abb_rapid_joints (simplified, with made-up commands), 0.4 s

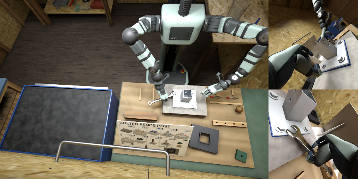R joints 126 20 34 112 18 14 -36, 519 -82 98, 2 0 -100, 87 49 2, 7, tips 15 24 91, 15 50 92, 6 38 53, -8 36 47. L joints 126 43 0 109 -53 -13 -85, 494 168 148, 30 -53 -79, -39 69 -61, 19, tips 14 -17 91, 14 -62 92, 5 -36 62, -8 -34 55. Torso joints 708. Base. Camera 889 -161 1136, -38 -12 -92, -10 99 -9
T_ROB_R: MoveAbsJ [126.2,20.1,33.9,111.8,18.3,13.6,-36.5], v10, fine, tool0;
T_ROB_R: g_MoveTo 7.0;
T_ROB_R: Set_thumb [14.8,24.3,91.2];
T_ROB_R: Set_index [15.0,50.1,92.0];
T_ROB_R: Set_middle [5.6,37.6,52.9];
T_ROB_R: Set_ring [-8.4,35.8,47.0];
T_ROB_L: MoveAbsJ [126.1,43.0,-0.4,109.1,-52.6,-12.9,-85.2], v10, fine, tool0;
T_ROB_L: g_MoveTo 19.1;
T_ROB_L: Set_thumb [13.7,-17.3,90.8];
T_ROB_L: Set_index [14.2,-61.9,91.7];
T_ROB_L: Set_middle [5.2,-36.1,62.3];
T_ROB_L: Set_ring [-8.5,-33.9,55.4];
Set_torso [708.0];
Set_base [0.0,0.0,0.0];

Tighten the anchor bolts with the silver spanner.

T_ROB_R: MoveAbsJ [125.2,19.4,33.6,111.1,18.0,13.6,-37.2], v20, fine, tool0;
T_ROB_R: g_MoveTo 0.0;
T_ROB_R: Set_thumb [14.6,31.3,87.7];
T_ROB_R: Set_index [16.2,43.4,87.8];
T_ROB_R: Set_middle [5.6,37.7,52.9];
T_ROB_R: Set_ring [-8.3,35.8,47.0];
T_ROB_L: MoveAbsJ [126.1,43.0,-0.4,109.1,-52.6,-12.9,-85.3], v10, fine, tool0;
T_ROB_L: g_MoveTo 19.0;
T_ROB_L: Set_thumb [13.8,-17.0,91.0];
T_ROB_L: Set_index [14.6,-61.4,91.7];
T_ROB_L: Set_middle [5.2,-36.7,61.7];
T_ROB_L: Set_ring [-8.5,-33.8,55.5];
